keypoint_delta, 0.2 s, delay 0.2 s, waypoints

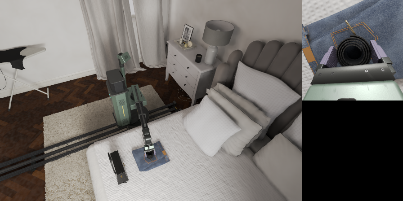R -10 1691 820, 14 81 -56, -97 0 -23, 85. Base. Camera 1756, 0 73 69, 100 0 0

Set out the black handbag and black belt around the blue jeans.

R500501500509499502492499499 B499500500
